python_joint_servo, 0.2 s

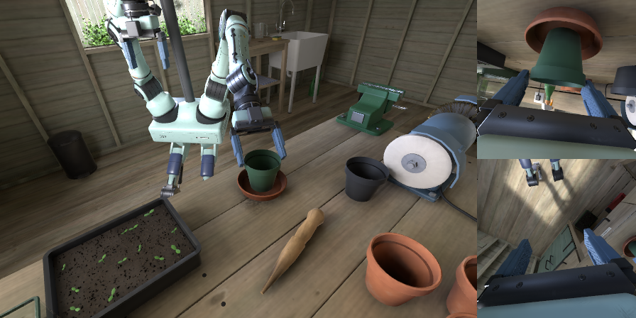R joints -53 31 1 44 -23 113 44, 292 58 253, 0 0 -100, 0 100 0, 94. L joints -3 12 -17 90 -57 14 48, 521 409 91, 75 30 -59, -36 93 0, 94. Torso joints 203. Camera 979 424 411, -81 -13 -58, -13 99 -4
right.servo_j([-0.922, 0.544, 0.011, 0.768, -0.395, 1.972, 0.769])
right.gripper.move(0.094)
left.servo_j([-0.045, 0.215, -0.288, 1.571, -0.998, 0.240, 0.841])
left.gripper.move(0.094)
torso.move(0.203)

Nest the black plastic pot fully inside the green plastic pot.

right.servo_j([-0.921, 0.548, 0.011, 0.763, -0.395, 1.974, 0.768])
left.servo_j([-0.081, 0.113, -0.314, 1.639, -1.046, 0.276, 0.877])
